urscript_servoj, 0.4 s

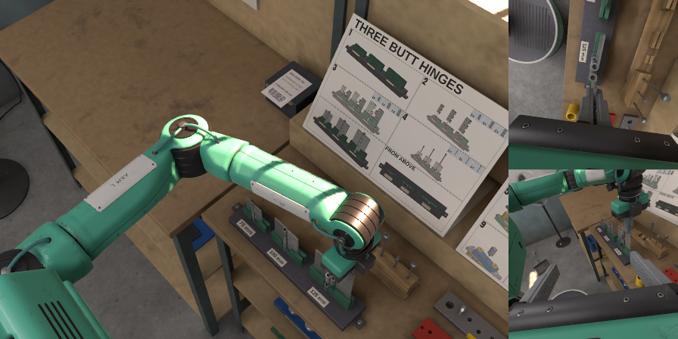R joints 14 46 25 137 -63 86 -16, 374 -252 315, 22 90 -38, 96 -26 -5, 110. L joints 85 13 -79 91 -95 100 170, 566 -33 167, 0 0 -100, 100 5 0, 2. Torso joints 634. Base. Camera 174 -311 1227, 32 46 -83, 77 -64 -5
servoj([0.2479, 0.8039, 0.4400, 2.3953, -1.1069, 1.5080, -0.2880]) # right
rq_move(0) # right
servoj([1.4902, 0.2259, -1.3827, 1.5920, -1.6513, 1.7425, 2.9697]) # left
rq_move(251) # left
set_torso([0.634])
set_base([0.000, 0.000, 0.0000])

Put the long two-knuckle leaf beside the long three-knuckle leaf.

servoj([1.4530, 0.2310, -1.4100, 1.5955, -1.6876, 1.7069, 2.9652]) # left
rq_move(255) # left
set_base([0.000, 0.000, -0.0002])
